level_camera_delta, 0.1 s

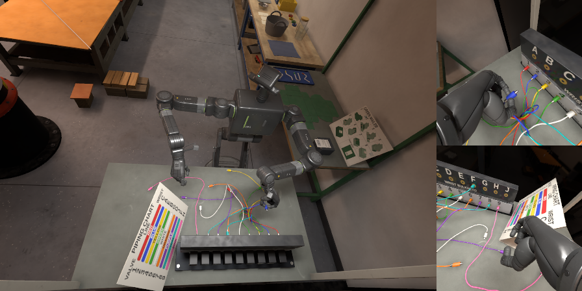R -17 1003 461, 36 93 -5, -14 0 -99, 14, tips 18 27 106, 17 68 107, 7 43 74, -10 40 66, -21 40 59. L 415 1026 338, -23 92 -31, -97 -18 16, 2, tips 20 -33 107, 18 -56 109, 6 -45 63, -10 -43 56, -22 -42 51. Base. Camera 2057, 12 81 57, 99 -15 0

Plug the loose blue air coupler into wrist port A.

R500500500500500500500i500500500m500500500r500500500l500500500 L505500496500495501498t501482489i504515490m500500500r500500500l500500500 B500500500
